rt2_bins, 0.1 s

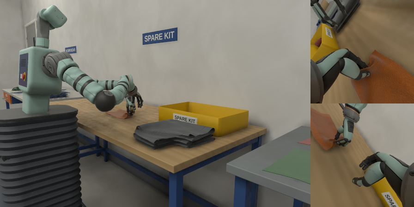R 490 -244 107, 13 5 -99, 92 37 14, 37, tips 13 14 104, 17 64 105, 3 64 105. L 543 -77 31, 0 20 -98, 0 98 20, 5, tips 13 -24 105, 18 -40 105, 3 -42 106. Base. Camera -288 -1369 349, 63 76 -16, 77 -63 0

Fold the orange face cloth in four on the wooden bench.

0 128 128 128 128 128 128 138 128 128 128 128 128 128 128 128 128 128 130 132 127 129 128 255 128 127 128 128 128 128 128 128 128 128 128 128
